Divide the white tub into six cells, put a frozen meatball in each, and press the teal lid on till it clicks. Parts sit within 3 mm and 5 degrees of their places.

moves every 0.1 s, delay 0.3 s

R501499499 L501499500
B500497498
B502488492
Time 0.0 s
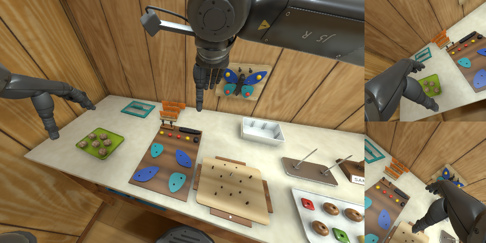C543 R515545329500600500520500598096t515488623i521606624m504606625r487607622l472604602e585512283 L428553314501600500480500402096t515512623i521394624m504394625r487393622l472396602e367545252 E512538

L503498499 B503476484
B504464476
B505453469
B506444463
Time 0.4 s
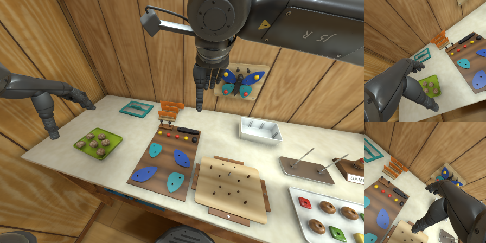C543 R515545329501600500520500598096t515488623i521606624m504606625r487607622l472604602e588512283 L429553314501600500480500402096t515512623i521394624m504394625r487393622l472396602e369545252 E512538

R501500500 B507437459
B507433456
B507432455
B506433456
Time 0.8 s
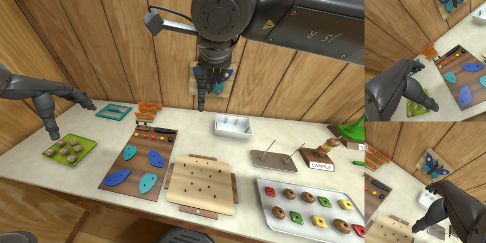C543 R516545329500600500520500598096t515488623i521606624m504606625r487607622l472604602e587512283 L428553313501600500480500402096t515512623i521394624m504394625r487393622l472396602e368545252 E512538

B506436457
B506440460
B505449466
B505458472
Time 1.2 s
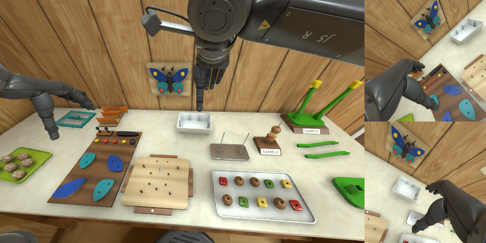C543 R515545329500600500520500598096t515488623i521606624m504606625r487607622l472604602e585512283 L428553314501600500480500402096t515512623i521394624m504394625r487393622l472396602e367544251 E512538

B504469479
B503480487
hold
hold
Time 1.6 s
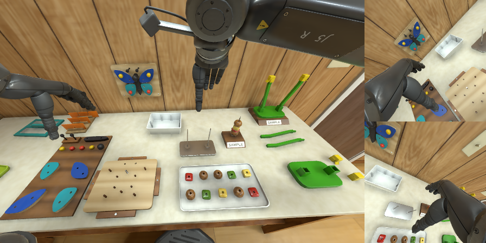C543 R514545329500600500520500598096t515488623i521606624m504606625r487607622l472604602e583512284 L427552314500600500480500402096t515512623i521394624m504394625r487393622l472396602e365544252 E512538

hold
hold
hold
hold
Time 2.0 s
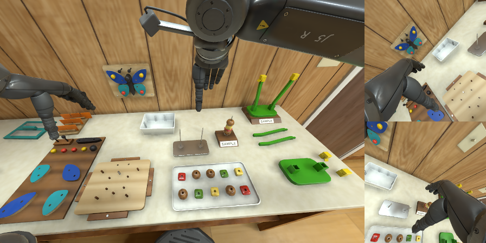C543 R514545329500600500520500598096t515488623i521606624m504606625r487607622l472604602e585512283 L428553314501600500480500402096t515512623i521394624m504394625r487393622l472396602e367544252 E512538

hold
hold
hold
E503500
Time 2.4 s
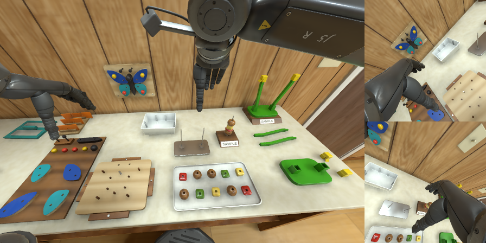C543 R515545329500600500520500598096t515488623i521606624m504606625r487607622l472604602e585512283 L428553314501600500480500402096t515512623i521394624m504394625r487393622l472396602e367545252 E512538

E521500
E552500
E585500
E608500
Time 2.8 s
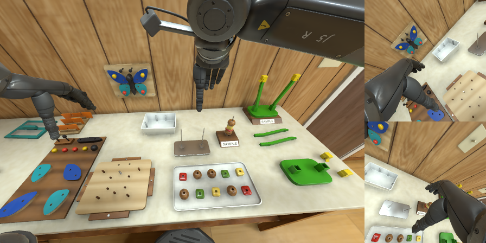C543 R516545329500600500522500598096t515488623i521606624m504606625r487607622l472604602e586512282 L429553315501600500478500402096t515512623i521394624m504394625r487393622l472396602e368544254 E513538

E611500
R501499499 E594500
E561500
hold
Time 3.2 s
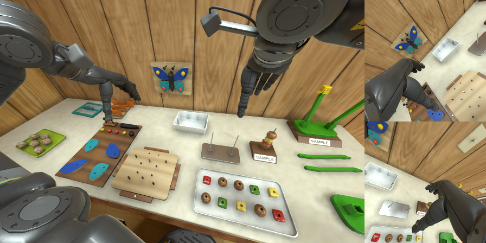C542 R553545316500600500557500582096t515488623i521606624m504606625r487607622l472604602e599512246 L467553336501600500443500418096t515512623i521394624m504394625r487393622l472396602e386545303 E535538

hold
hold
hold
hold
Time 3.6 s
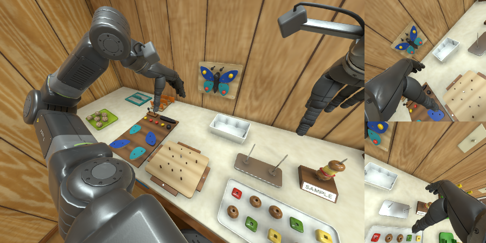C541 R569546304500600500573500569096t515488623i521606624m504606625r487607622l472604602e601512226 L489553341500600500427500431096t515512623i521394624m504394625r487393622l472396602e404545325 E547538

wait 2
Lr500502500
Li501500500m501500500r500520501l501508504
Li502500500r501552487l503537506
Lm502500500r502563458l507561486
Li502500500r502543447l507555457
Lr502515460l504527453
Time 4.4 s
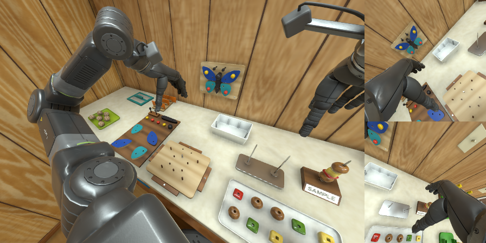C541 R570546304500600500573500568096t515488623i521606624m504606625r487607622l472604602e601512225 L490553341500600499427500431096t515512623i522395624m504394625r487405623l472400605e404545326 E547538

Lr501502485l501504471
Lr500500498l500500493
Lr500500497l500500497
L501498501l500500498
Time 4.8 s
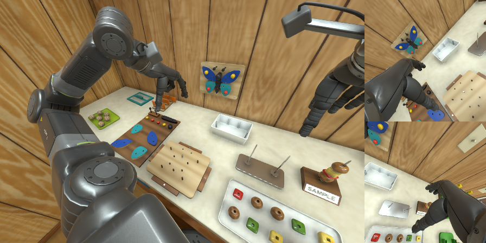C541 R570546304500600500573500568096t515488623i521606624m504606625r487607622l472604602e601512225 L490553341500600499427500431096t515512623i524395624m506394625r490460570l479462565e404545326 E547538

L502497505500500499500r500500498
L503496512500499497500r500500499e499501499
L503495520500499496500e498503499
L502494528501498495500e501504501
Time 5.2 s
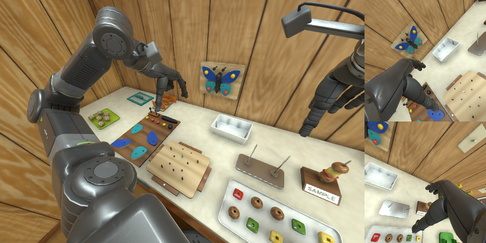C541 R570546304500600500573500568096t515488623i521606624m504606625r487607622l472604602e601512225 L490553341501600499427500431096t515512623i524395624m506394625r490460567l479461560e404545326 E547538

L501494535501497494500e500506501
L500495542502496494500e500505501
L496498550503495494500e499503499
L492500555504495495500e499505500
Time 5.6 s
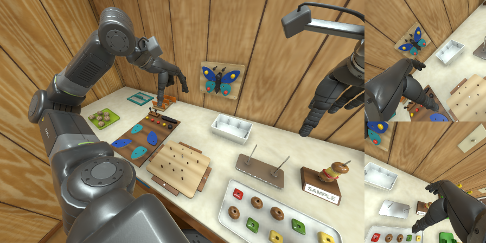C541 R570546304500600500573500568096t515488623i521606624m504606625r487607622l472604602e601512225 L491552351506600500429504430096t515512623i524395624m506394625r490460566l479461560e405547326 E547538

L487504560505494496500e500506501
L483508562506493497500e500507502
L477513564507491499500e500505501
L473516563507491501500e501505503
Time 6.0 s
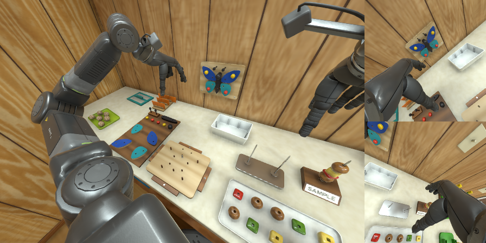C541 R570546304500600500573500568096t515488623i521606624m504606625r487607622l472604602e601512225 L489551371514599504434512426096t515512623i524395624m506394625r490460566l479461560e405549327 E547538

L468520560507491503500e501505503
L466522556507492505500e501505503
L464523551508492507500e501505502
L464522544507493508500e501504502
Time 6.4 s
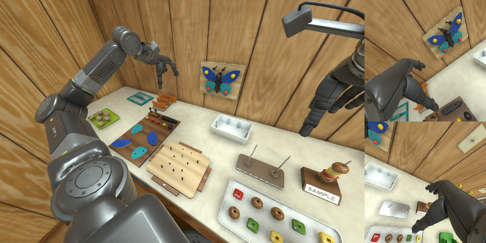C541 R570546304500600500573500568096t515488623i521606624m504606625r487607622l472604602e601512225 L479557398514598513443519420096t515512623i524395624m506394625r490460566l479461560e406552328 E547538

L464521537506494508500e501504502
Re500500502 L467518530505495508500e502504502
L472515523504495507500e501503501
L478509517504496506500e500501501
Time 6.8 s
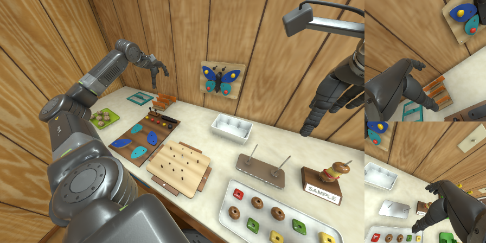C541 R570545303500600500573500568096t515488623i521606624m504606625r487607622l472604602e601512225 L464566418503597522449521416096t515512623i524395624m506394625r490460566l479461560e407553329 E547538

L484509511502498505500e500501501
L491504506502499503500e500501501
Le499500500
hold
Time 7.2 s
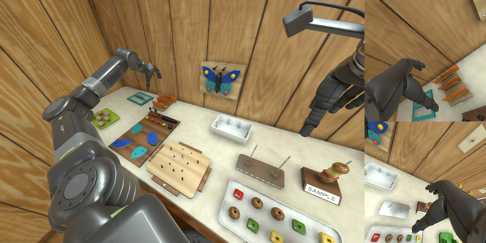C541 R570546303500600500573500568096t515488623i521606624m504606625r487607622l472604602e601513225 L453573427493596527452521415096t515512623i524395624m506394625r490460566l479461560e408554329 E547538

hold
hold
hold
hold
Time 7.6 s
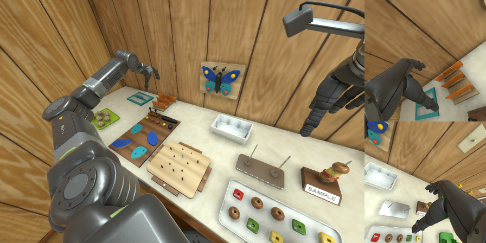C541 R570546303500600500573500568096t515488623i521606624m504606625r487607622l472604602e601513225 L452573429492596528452521415096t515512623i524395624m506394625r490460566l479461560e407554329 E547538

L501498498
L501497497
hold
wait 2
L503505503t500496501i500507501m500504500
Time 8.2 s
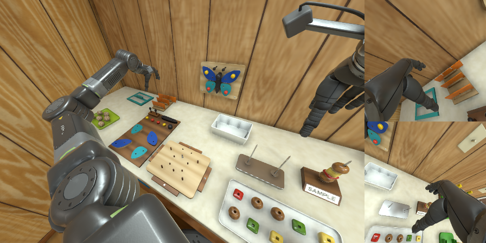C541 R570546303500600500573500568096t515488623i521606624m504606625r487607622l472604602e601513225 L452573428491596528452521415096t515512623i524395624m506394625r490460566l479461560e407554329 E547538

L506512508t500491501i500512501m500509500
L508517511t500489501i500514501m500512500
L509516512t500487500i500512500m500512500
L508516511t500488500i500511500m500512500
L508516511t500487500i500511500m500512500
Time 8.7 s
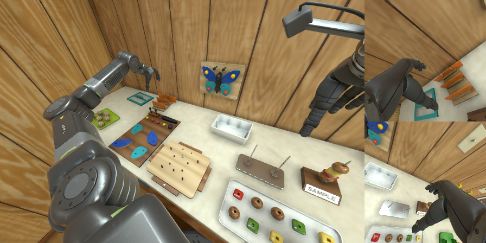C541 R570546303500600500573500568096t515488623i521606624m504606625r487607622l472604602e601513225 L453577431492596528452521415089t515506624i524404626m506400625r490460566l479461560e409554331 E547538

L507517511t500486500i500511500m500512500
L508516511t500488500i500512500m500512500
L508516511t500490500i500512500m500512500
L508516511500500499500t500491500i500513500m500512500
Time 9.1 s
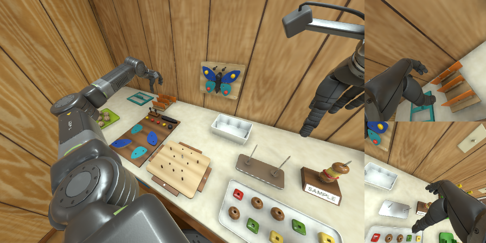C541 R570546303500600500573500569096t515488623i521606624m504606625r487607622l472604602e601513225 L456584436492596528452521415059t515491624i524418626m506415625r490460566l479461560e413554334 E547538

L508516511t500491500i500506500m500512500
L507514509t500490500i500506500m500505500
L504508505t500497500m500505500
Lt500496500
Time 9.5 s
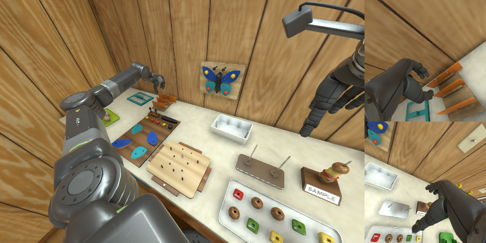C541 R570546303500600500573500568096t515488623i521606624m504606625r487607622l472604602e601513225 L459591441492596527453521414031t515478624i524433626m506430625r490460566l479461560e417554337 E547538

Lt500497499i500503499m500503499
Lt501487497i499506498m500506498r500500498l500499498
Lt500499500i500501500m500501500r500500499l501500500
Lt500493498i499503499m500504499r500500498l500500499
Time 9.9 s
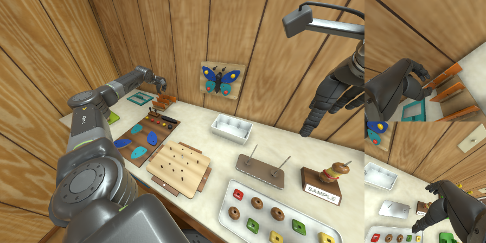C541 R570546303500600500573500568096t515488623i521606624m504606625r487607622l472604602e601513225 L461595443492596528452521415020t515472624i524437626m506436625r490460566l479461560e419554338 E547538

L501499500t499505502i500496501m500498501r500500501l500500501
L506505505502500499500
L512511510504500499500e510498507
L512519510504500499500e512500507
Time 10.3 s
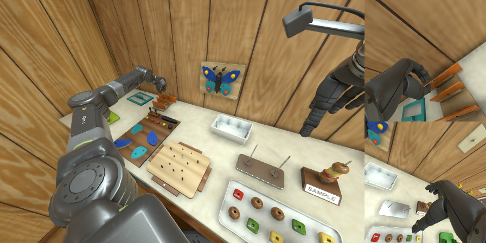C541 R570546303500600500573500568096t515488623i521606624m504606625r487607622l472604602e601513225 L461594443492596528453521415009t515465623i523441625m506440624r490460565l479461559e419554339 E547538

L508521507t500496500i500503500m500502500
L503524502500500500500t500493500i500505500m500505500
L502521501498500501500i500505500
L501512500495500503500t500494500i500506500m500505500
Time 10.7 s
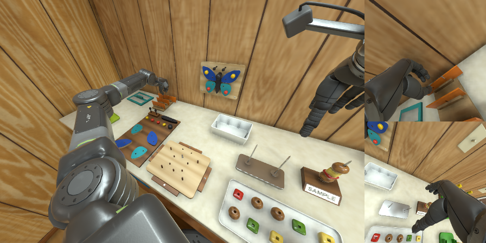C541 R570546303500600500573500568096t515488623i521606624m504606625r487607622l472604602e601513225 L464600447494595531453525415016t515469625i523437625m506438625r490460566l478461560e423555341 E547538

L502503500494500504500t500494500i500506500m500505500
Lt500494500i500506500m500505500
Lt500497499m500501500
Lt501491496i499503498m500502498r500500499l501500499
